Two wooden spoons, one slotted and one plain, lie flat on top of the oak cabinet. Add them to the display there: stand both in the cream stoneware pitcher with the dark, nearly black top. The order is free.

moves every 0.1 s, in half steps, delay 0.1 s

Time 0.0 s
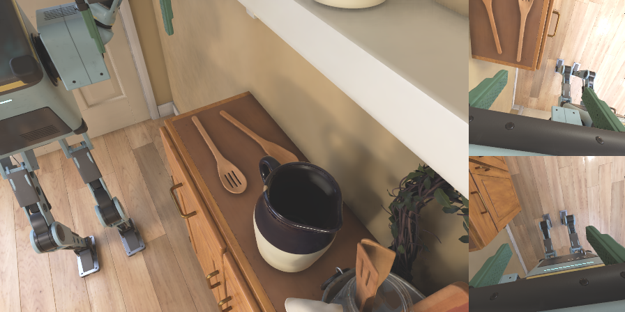C550 R386574333499600500410500456110e323555309 L456571376500600499410500456110e450541449

hold
R500506500 L500506500e513512497
R501518498e502516496 L501518498e533538492
R502534496502500501500e501532494 L502534496502500501500e543560485
R503548495e503544490 L502546496e540568486
R504560493504500502500e504556482 L501554498e536570491
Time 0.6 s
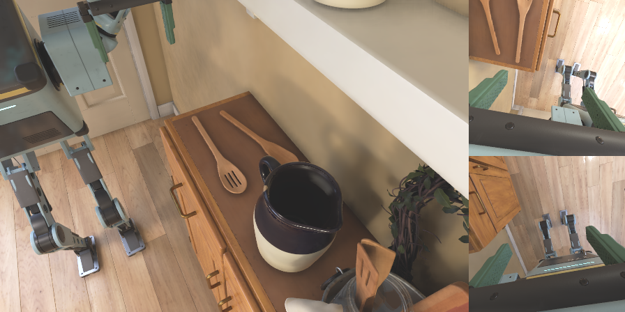C550 R387581332499600501410499456110e324562308 L456578375500600500410500456110e458552446

R504554491504500502500e505552485 L500548500e526562493
R505550489504500502500e506550487 L500542500e519556494
R504548491504500502500e506550487 L498540499e517554493
R504552491504500502500e507552486 L499542502e517554493
R505550489504500502500e506548487 L499538502e516552495
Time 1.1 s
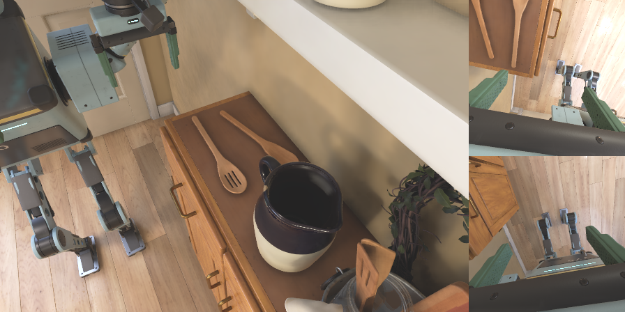C550 R388596330497600504410499456110e325576304 L456590375500600500410500456110e464568445

R505544489504500502500e505544489 L499534502e514550494
R504532493504500502500e507538495 L499526502e511544492
R502516496e505522498 L499512502498500499500e505528494
Le504510497
hold
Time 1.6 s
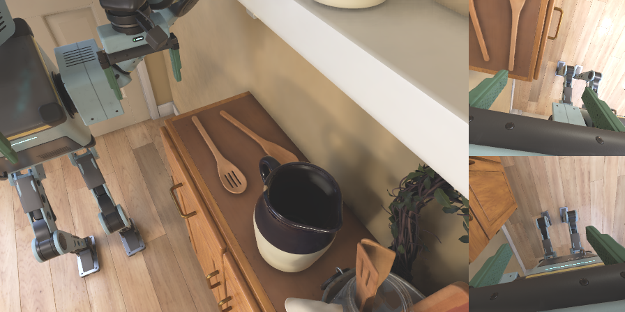C550 R389603328496600507410499456110e327584302 L456596376500600499410500456110e466578443

hold
hold
L488516507502500501500e493500510
L472532515504500502483e490500520
R499500502 L457554523507500504500e500510522
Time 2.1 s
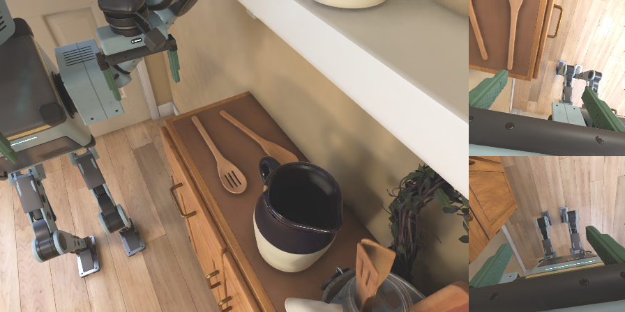C550 R389603328496600507410499456110e327584302 L454598377500600500410500455109e466578444

L454576526511500505473e512522517
L467596522516498508500e523532507
L489600513517498511480e529538494
L527592495519498512500e531534482
L561574481520498510480
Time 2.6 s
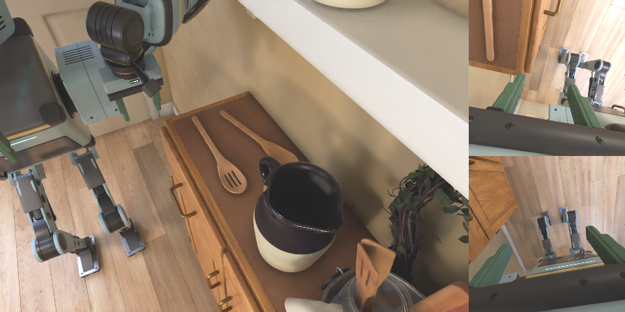C550 R389603328496600507410499456110e327584302 L447621381493599513411500455059e470584447

L581552471518498509500
L595534466514498507500
L603520464513500506500
L603510464511500505500
L596502465508500502500
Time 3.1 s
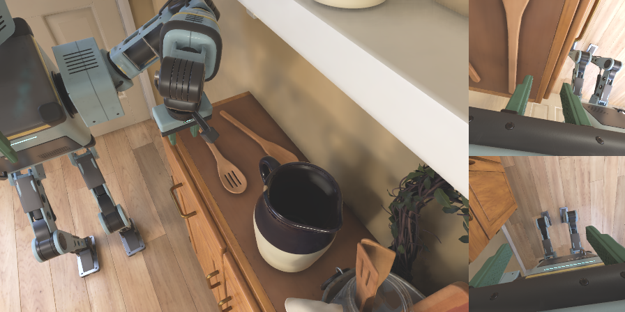C550 R389603328496600507410499456110e327584302 L474632372484595528412499453042e476587433

L584498470506500501500
L563494477504500500500
L543494485503500499500
L521496493
L506498496
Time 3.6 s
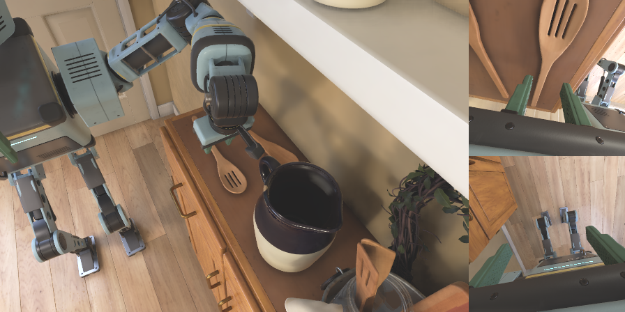C550 R389603328496600507410499456110e327584302 L489632367483593532412500453042e476586423

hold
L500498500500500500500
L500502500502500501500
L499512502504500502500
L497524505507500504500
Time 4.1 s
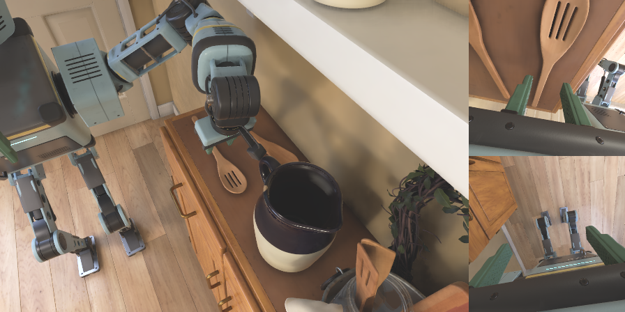C550 R389603328496600507410499456110e327584302 L489632367482593533412500453042e476586423

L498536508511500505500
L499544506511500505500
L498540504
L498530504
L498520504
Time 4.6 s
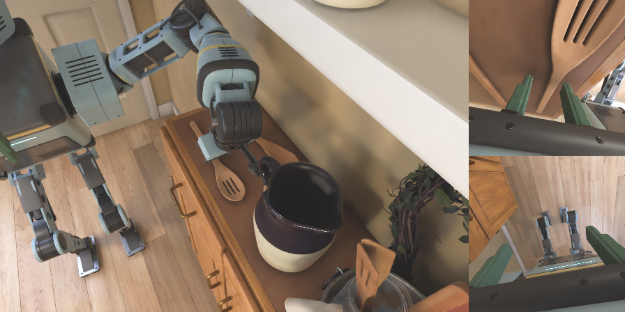C550 R389603328496600507410499456110e327584302 L488642368479590539412500453042e478589421

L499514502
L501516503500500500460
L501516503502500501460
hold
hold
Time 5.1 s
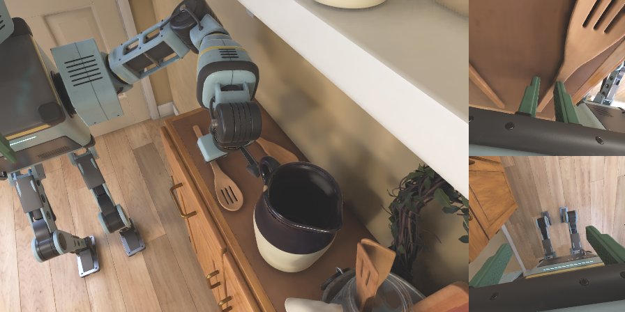C550 R389603328496600507410500456110e327584302 L488642368478590538412499453015e479589421

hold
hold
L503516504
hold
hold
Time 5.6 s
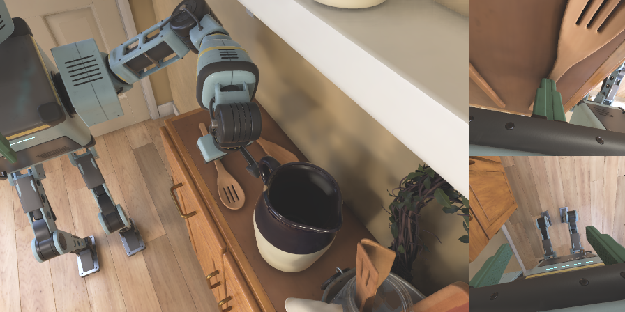C550 R389603328496600507410500456110e327584302 L488642368479590539412500453000e478589421

L504502502499502497500
L504488497496506498540
L502466483495512497540
L500450469493516496540
L498460459491516496540
L498478454491516496529
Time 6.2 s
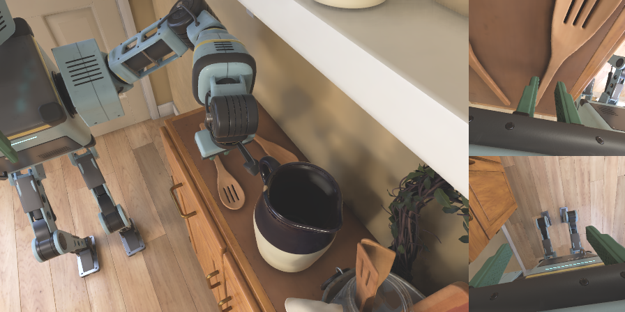C550 R389603328496600507410499456110e327584302 L488635364485592536408500461039e476585417

L499492462493514496500
L500498473495510497500
L500500487
hold
hold
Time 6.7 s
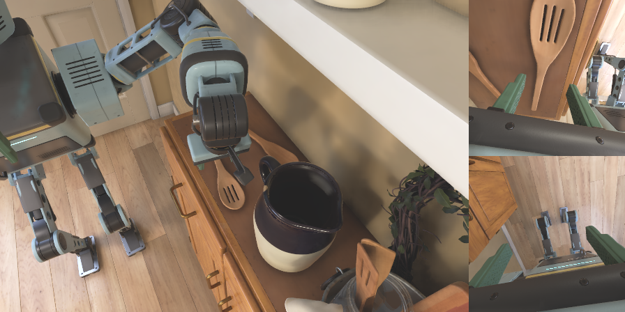C550 R389603328496600507410499456110e327584302 L488633356490594533405500470061e475584413

L500510504504500502500
L498522508507500504500
L497534510510500503500
L497540510508500502500
L498536508505500503500
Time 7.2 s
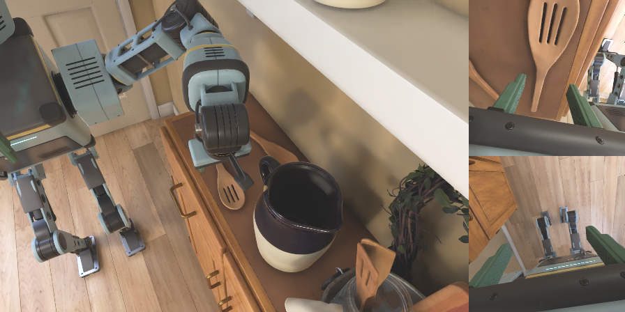C550 R389603328496600507410499456110e327584302 L488637357488592537405500470061e476585412

L497526505
L498520504
L498514504
hold
hold
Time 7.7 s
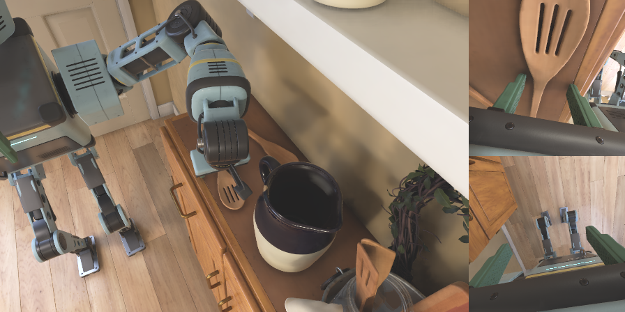C550 R389603328496600507410499456110e327584302 L487644359487591539405500470061e477587412

L500502500500500500460
L500502500500502500460
L500502500500502500460
L502502501500500500460
L500502500500500500471
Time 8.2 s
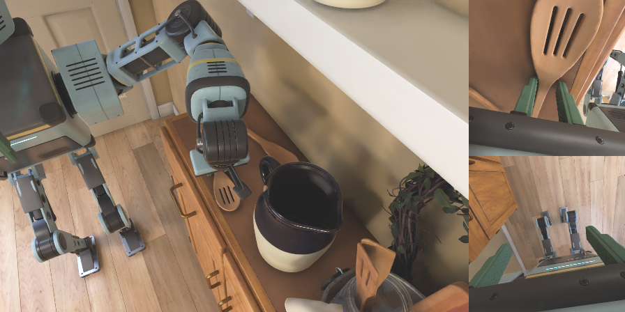C550 R389603328496600507410499456110e327584302 L487644359488591539404500471021e477588412

hold
hold
hold
L501484498500498500500
L500464491500498496500
L499436475495494487500
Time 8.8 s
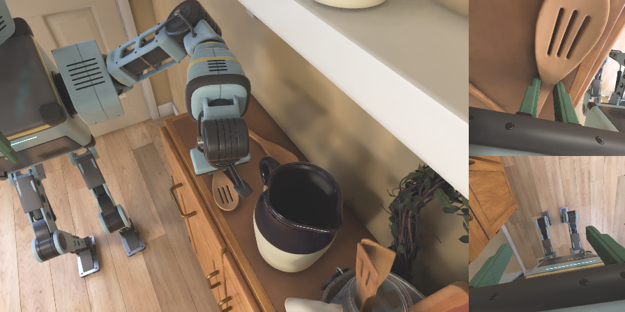C550 R389603328496600507410499456110e327584302 L487642358488591539405500470020e477587412

L500418460492490476500
L502412452488488470500
L504416451486490466500
L507420454484492465500
L507424454483494467500
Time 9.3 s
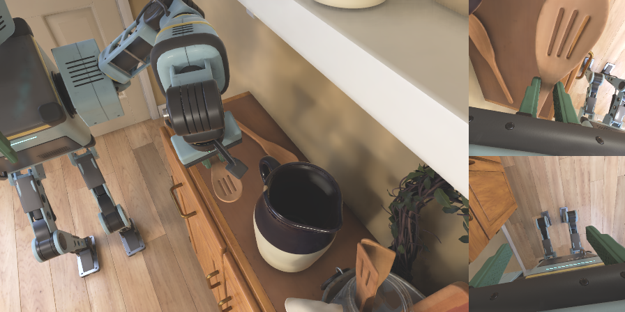C550 R389603328496600507410499456110e327584302 L488620347508595529410520461020e468576407

L509428455481496466500e476478486
L510430458481498466500e478482489
L511428461480500468500e478482489
L509426460480500468500e486492488
L510424462480502468500e497502487
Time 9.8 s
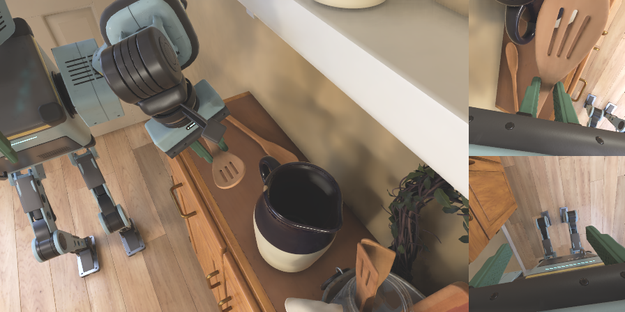C550 R389603328496600507410499456110e327584302 L490598335540591511422540452020e460569402

L511424463477502469500e503506486
L511422463477504471500e503508486
L511420463477506471500e504510482
L511422463475506470500e506512483
L514424462474508471500e507514481
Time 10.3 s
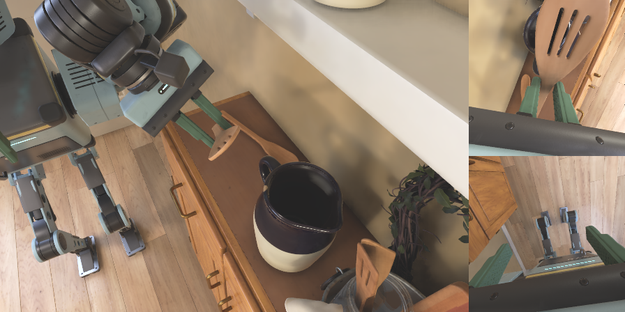C550 R389603328496600507410499456110e327584302 L493576325564577491433549444020e461571397

L516430463473508473500e504510487
L516436463472508475500e503504495
L514446462469510476500e502498505
L517456461469510478500
L519466461470510479500
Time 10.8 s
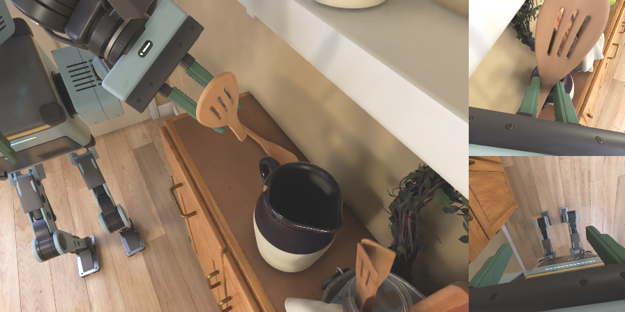C550 R389603328496600507410499456110e327584302 L497561316576557470439548437020e461572396

L519476461470510479500
L518486464471508481500
L516494468474506485500
L512498475481504488500
L507500481487504491500
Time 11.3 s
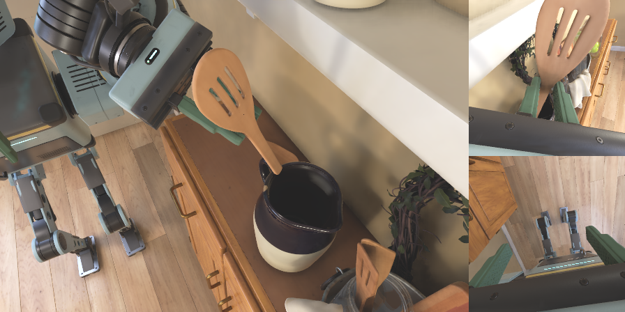C550 R389603328496600507410499456110e327584302 L503556306582532453443540428020e466576399

hold
hold
hold
L500500500
L502504501e505506498
L511520505500496500500e513514502
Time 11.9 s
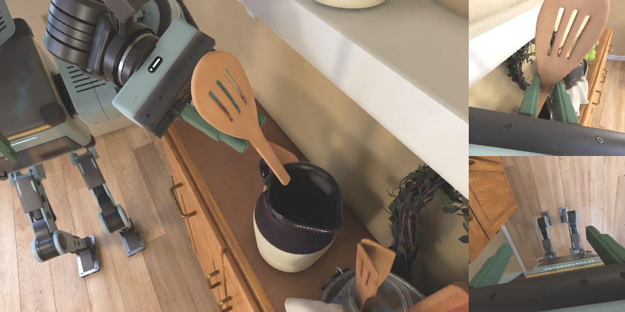C550 R389603328496600507410499456110e327584302 L503556305582529451443539428020e466577399

L522540511499492502500e518518509
L536558513498490504500e523524512
L548568515498488508500e526530511
L556572512498486513500
L556568508497486514500
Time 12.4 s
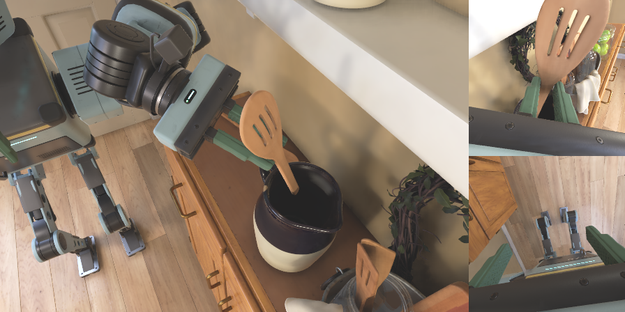C550 R389603328496600507410499456110e327584302 L512570308585532458448536423020e472582401

L553564506496490518500
L551562505497494521500
L547562505495496524500e518530500
L538562503495498529500e518532500
L527562504494498530500
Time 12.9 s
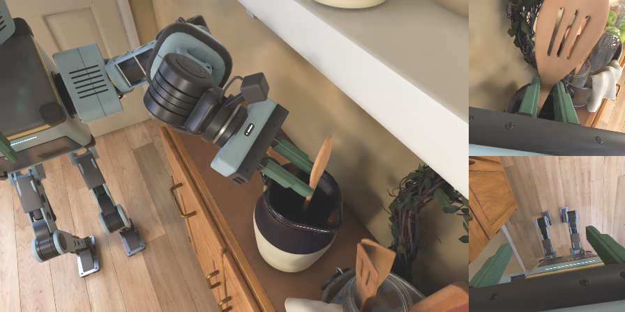C550 R389603328496600507410499456110e327584302 L526587309580547463448522417020e476589402

L517560506493498532500
L506556505492496530500
L499550506493496528500
L493538505496496522500
L493526505497496514500
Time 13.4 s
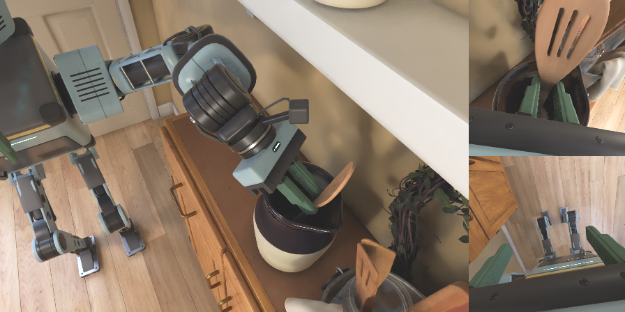C550 R389603328496600507410499456110e327584302 L529603311565565461447502415020e480595403

L495514502
L498504499499500502500
L500504500
hold
L500504500502500501515
